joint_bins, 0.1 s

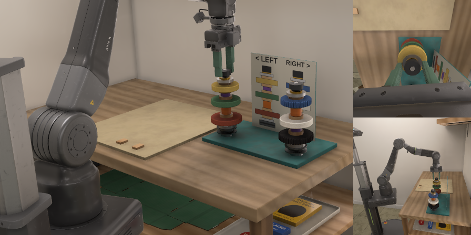R joints 13 39 64 0 77 95, 604 -192 206, 1 0 -100, 95 -31 1, 44. Torso joints 471. Base. Camera -926 -705 617, 87 38 -32, 38 -92 -6

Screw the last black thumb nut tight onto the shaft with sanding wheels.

128 128 128 128 128 85 102 128 128 128 128
